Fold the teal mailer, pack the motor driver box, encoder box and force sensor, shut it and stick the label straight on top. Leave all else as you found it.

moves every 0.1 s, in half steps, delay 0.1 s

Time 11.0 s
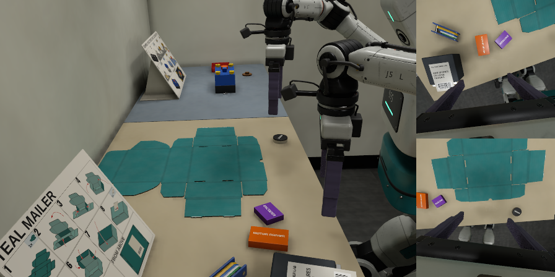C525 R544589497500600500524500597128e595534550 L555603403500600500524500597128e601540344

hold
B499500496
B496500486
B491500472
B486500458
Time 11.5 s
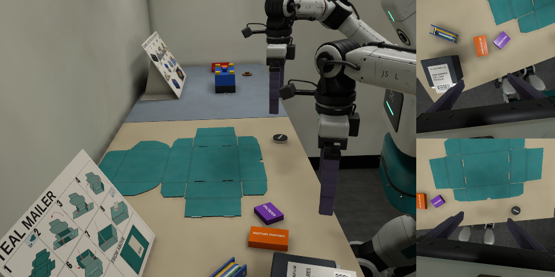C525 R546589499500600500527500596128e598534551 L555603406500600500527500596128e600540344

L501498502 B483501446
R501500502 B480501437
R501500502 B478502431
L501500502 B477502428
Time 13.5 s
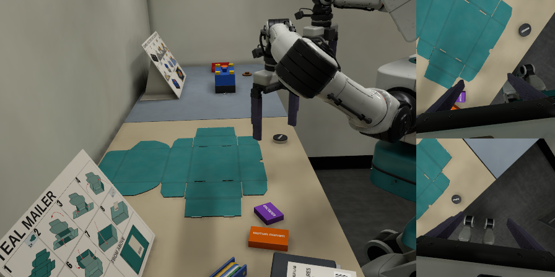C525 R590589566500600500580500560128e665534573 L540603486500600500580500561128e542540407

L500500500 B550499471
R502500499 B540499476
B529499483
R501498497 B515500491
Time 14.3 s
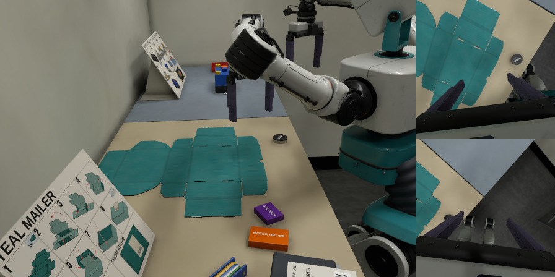C525 R585589589500600500584500554128e659534593 L529603513500600500584500554128e521539439

L499502498 B507500538
R499500498 B508500546
R497500499 L499500498 B508501554
B509501561
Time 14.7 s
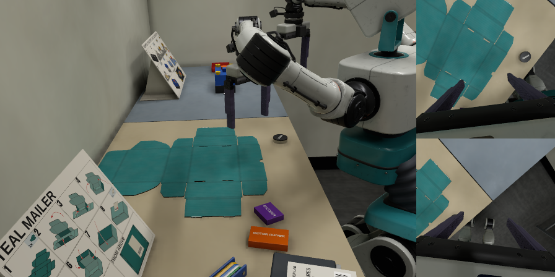C525 R571589584500600500577500564128e646534597 L525603502500600500576500564128e526540429

L499500498 B511501567
B512500572
B512500576
R499500498 B511501579
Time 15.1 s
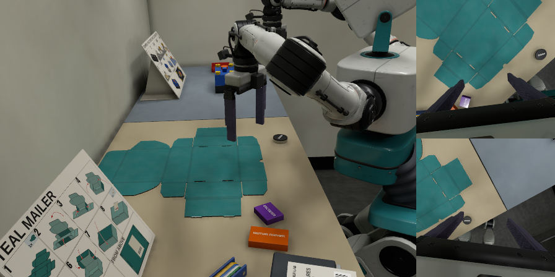C525 R550589572501600500562500579128e622534600 L522603482500600500561500579128e538540411

B512501580
B512501579
L500500500 B512501578
B511501576
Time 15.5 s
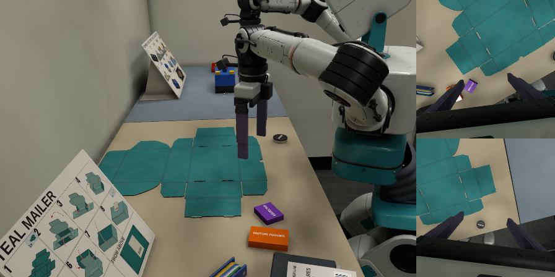C525 R530589553501600500541500591128e593534597 L525603459500600500540500591128e557540394

B511501572
B510501567
B509501561
B508500554
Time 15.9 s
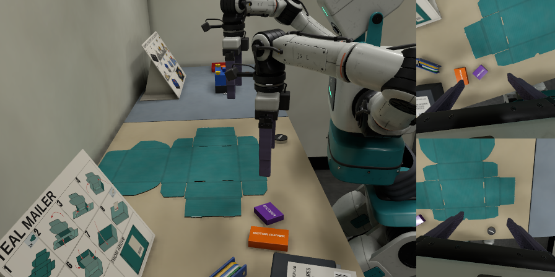C525 R516589532501600500520500598128e568534589 L532603439500600500520500598128e578540382

R501500502 B507500546
B506500538
B504500529
L498500501 B503500519
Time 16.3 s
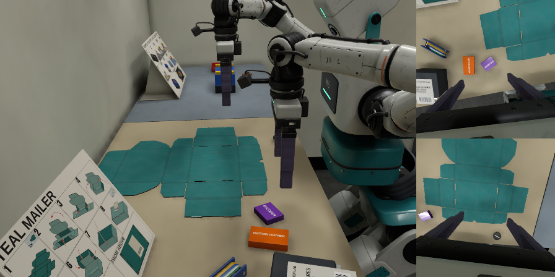C525 R511589518500600500507500600128e553534580 L538603428500600500507500600128e593540377

R501500502 B502500509
R501500502 L499500503
hold
hold
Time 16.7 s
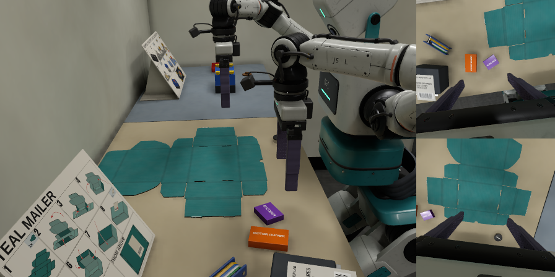C525 R510589516500600500504500600128e549534578 L539603426500600500504500600128e596540377

hold
R500500500500500500472 L528530518518506501460
L555556539538514501460
L546552549541520504460e515648445
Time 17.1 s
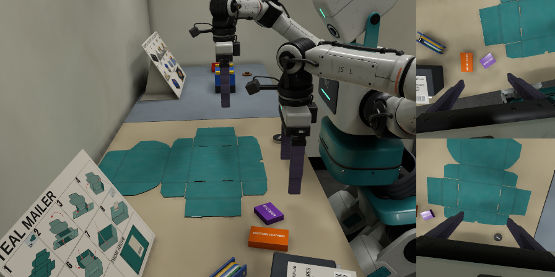C525 R510589516500600500505500600128e549534578 L544607429500600509507491599128e597545374

L524532553533520505500e494618472
L516522554530520504460
L516522554530522504460e461642500
L507518565529530507460e466594507
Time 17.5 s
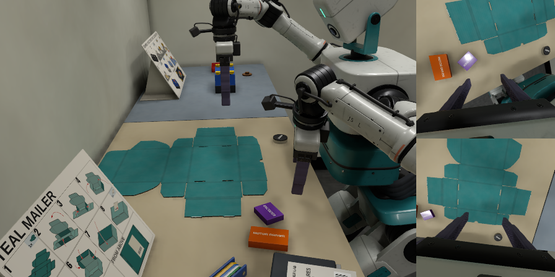C525 R510589516500600500504500600100e549534578 L549615441500594535523466591088e597577365

L501512581527540507460e455558512
L496508585524544509460e431560522
L490504581516546512460
L490502575508548514460
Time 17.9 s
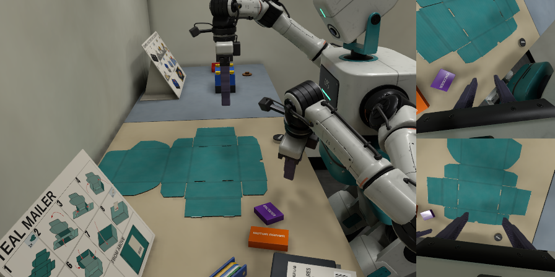C525 R510589516500600500504500600100e549534578 L549617457507586551550452572048e585595369

L487504574498552516460
L483508575487558519462e363510594
L476512568474562525500e369456594
L465514553462558528500e385414591
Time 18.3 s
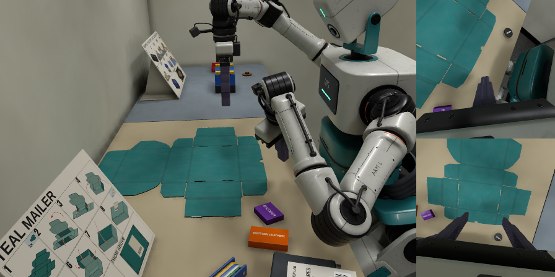C525 R510589515500600500504500600100e549534578 L546619474517589541581464545000e557605386

R492522501 L459512536457548530500e409394587
R474566501 L454506520457538530500e437388574
R461600502500498500500 L458502510466526526500e463404560
R455610503 L475500503481512515500e485442531
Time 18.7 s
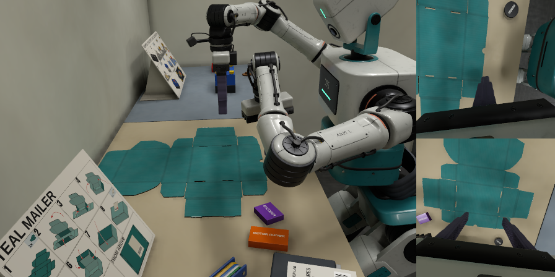C525 R506599516500600501504499600100e547537579 L537621481505600506598494520000e536584405

R455610503498498501500 L491500500493504508500e497472508
R457610502 L497500499e501492497
R466588502499498503500
R483544501
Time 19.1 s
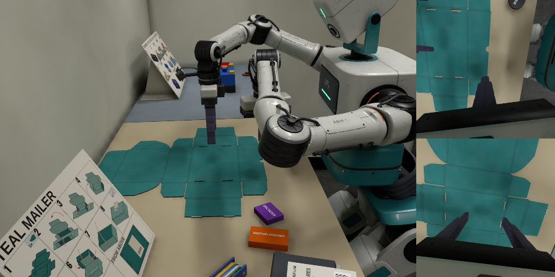C525 R497623517501600500503500600100e540548578 L535621481500600499599501517000e534575409

hold
hold
hold
R502522499 L514524527500502500500e494484516
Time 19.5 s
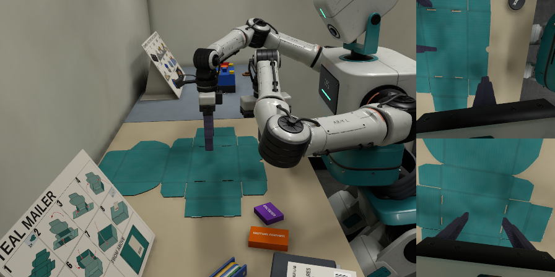C525 R496626517500600500502500600100e539551578 L535621481500600500599501517000e534575409

R505544496 L529548550500506500500e488470536
R505554496 L533556560500508500500e482486548
R505550496 L531552554502508499500e482506552
R503546497 L519532533
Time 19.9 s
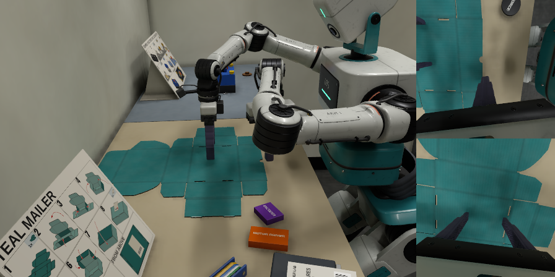C525 R496635516500600500502500600100e538554578 L540630491500600499599501513000e531572416

R502540499500500500500 L505510511
R500532500
L497502499
hold
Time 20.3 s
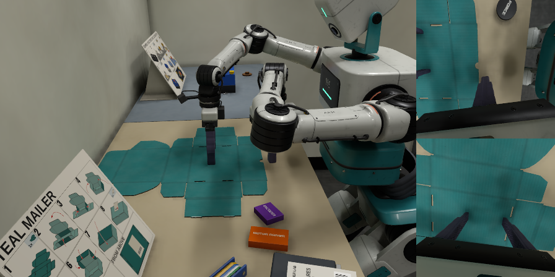C525 R497638516499600500502500600100e537556577 L542633494500600500599500512000e530573420

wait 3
L496500500
L494500501
hold
L496502500
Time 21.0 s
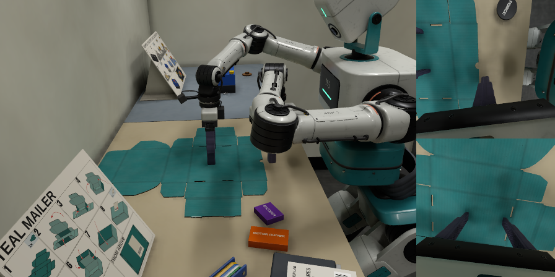C525 R497638516499600500502500600100e537556577 L542633494500600500599500512000e530573420

hold
hold
R504528498 L494522501
R506526499 L489540500
L484532498
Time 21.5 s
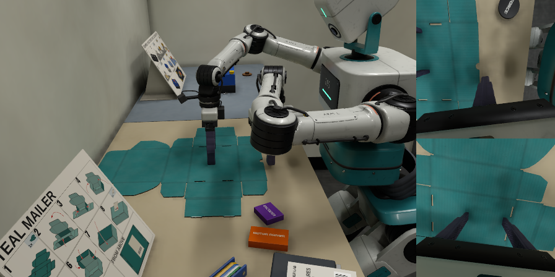C525 R497638516499600500502500600100e537556577 L541636494500600500599500512000e530574420

L480512500
L476506500
L476506500503500501500
L478502499518498505500
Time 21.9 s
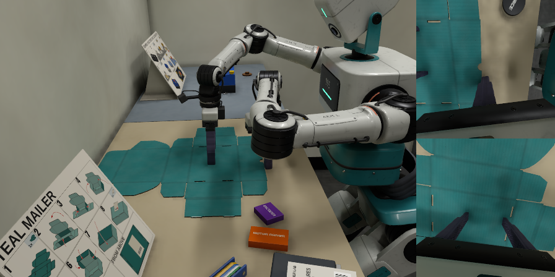C525 R497638516499600500502500600100e537556578 L540638494501600500599499511000e530577419

L478498499536498508500
R508526499 L478496499557498510500
L480492500567502512500
L481494497545526517500
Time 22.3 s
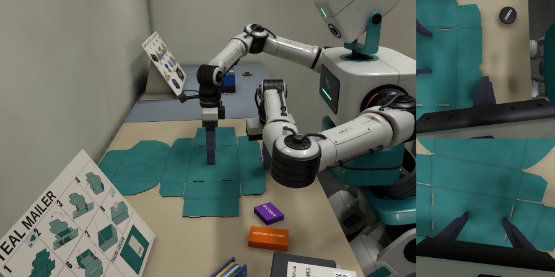C525 R497638516498600500503500600100e537556578 L539637494499595531599497510000e538583402

R508526499 L483498497515544524500
L484496498492530526500
L485490500479508527500e463466541
L486486502476496529500e454458554
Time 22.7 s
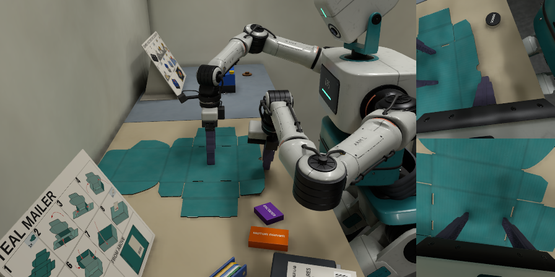C525 R496638515498600500503500600100e537556578 L538637493495592540599511488000e546588391

L486484504475492527500e452456565
L483482506473486523500
L480478505472482521500
L478476505473480519500
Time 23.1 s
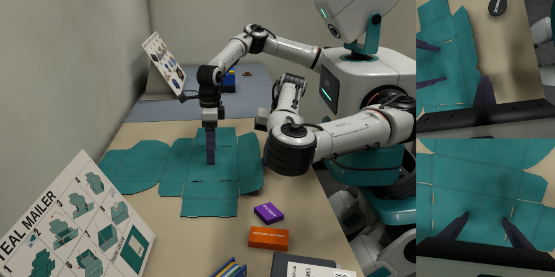C525 R496638515498600500503500600100e537556578 L536634493476595518596526492000e536578405

L476476506475480518500
L470474507485488511500
L459472507496496506500
L446476507
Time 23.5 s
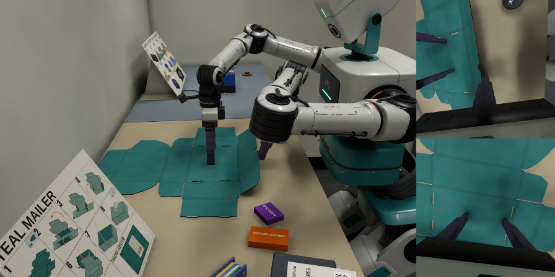C525 R496638515498600500503500600100e537556577 L533628493467594500594533497000e530569422

L439484505
L440492503
L442496502
L441506500
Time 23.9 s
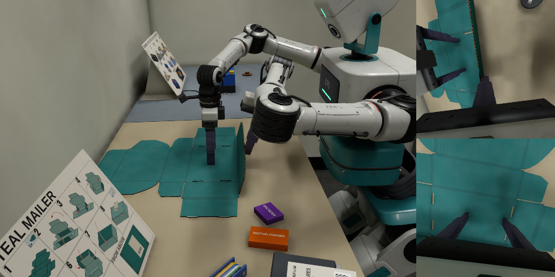C525 R496638515498600500503500600100e537556578 L522625494466594501594534497000e531568420

L443514499
L449524499
L453530499
L471522498
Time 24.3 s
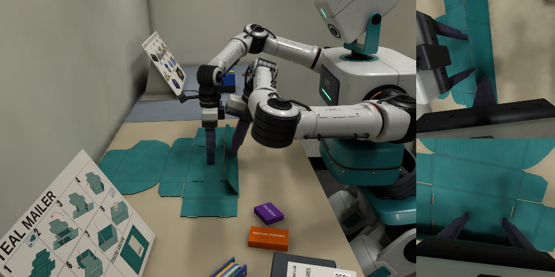C525 R496638515498600500503500600100e537556578 L511627494466594501594534498000e531570419

hold
hold
hold
hold
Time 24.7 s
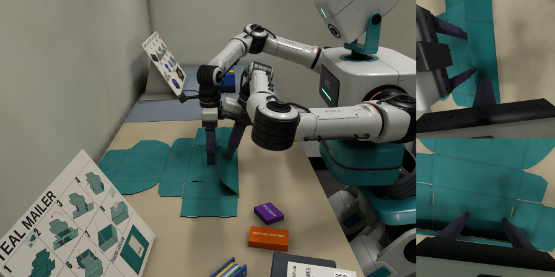C525 R496638515498600500503500600100e537556578 L509629495466594501594534498000e531572419

hold
hold
L501502497
L528484494499494498500
L555466491501484497500e503468503
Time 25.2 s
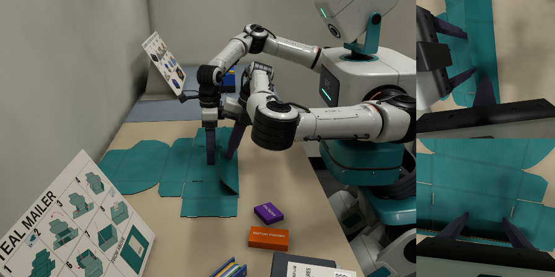C525 R496638515498600500503500600100e537556578 L510628494466594501594534498000e531571419

L554464483506462493500
L539474474510442489500e508468494
L526484471511432486500e512462488
L520490471511430486500
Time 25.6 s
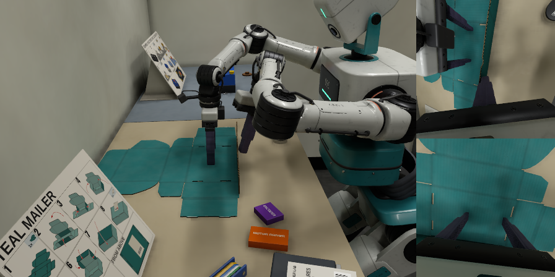C525 R496638515499600500503500600100e537556578 L521622490472596496591528530000e532565418

L516492471511430486500
L514492472511432486500
L515492474512432488500
L515494474512432488500
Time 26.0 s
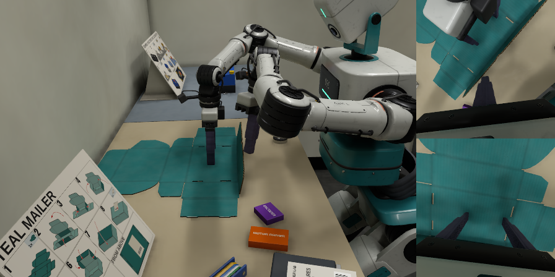C525 R496638515499600500503500600100e537556578 L524619484484599493565515574000e534562414

L514496472511432486500
L514498467511432486500e521500460
L516504453510440487500e530504445
L517512440508450490500
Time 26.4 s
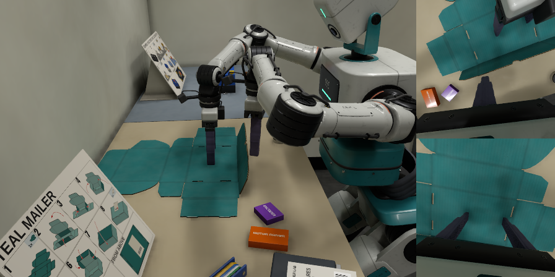C525 R496638515499600500503500600100e537556578 L528618477496600497521503598000e537563407

L513528431508476494500
L508540431511506500500
L504546455521534502500
L501544482528548503500
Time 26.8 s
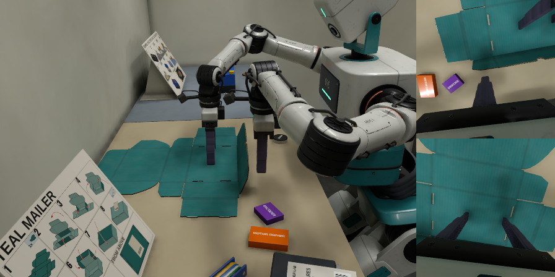C525 R496638515499600500503500600100e537556578 L531625463499600506511494599000e548569389

L500528496519534503500
hold
hold
hold
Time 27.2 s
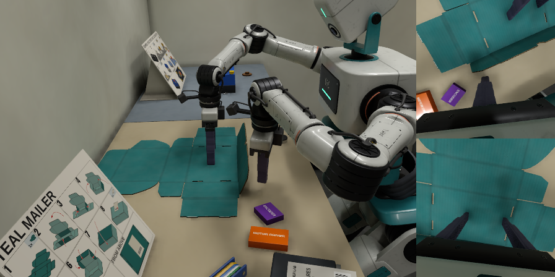C525 R496638515498600500503500600100e537556578 L531630462500598518531483594000e557576381

hold
hold
L498502501
L501502502
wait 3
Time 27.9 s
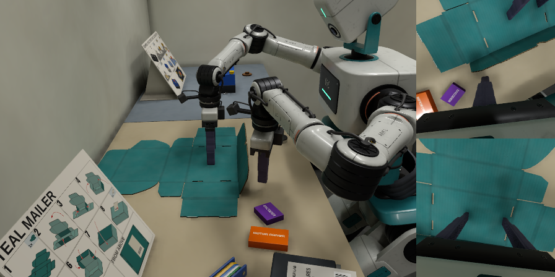C525 R496638515499600500503500600100e537556578 L531630462500599517530484594000e557576381

L471524500499472494500
L447542500500448489500
L437524496500462496500
L437492496502486504500
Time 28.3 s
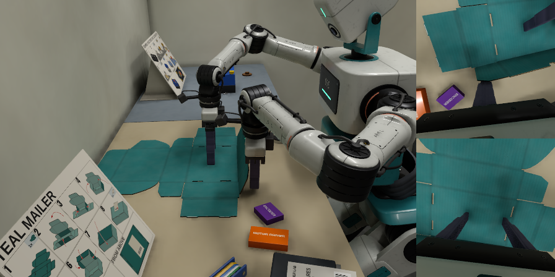C525 R496638515499600500503500600100e537556578 L524635462501599517507483598000e555578382

L436478504501496508500
L438476519500498509500
L448478534500498509500
L458482547500498511500
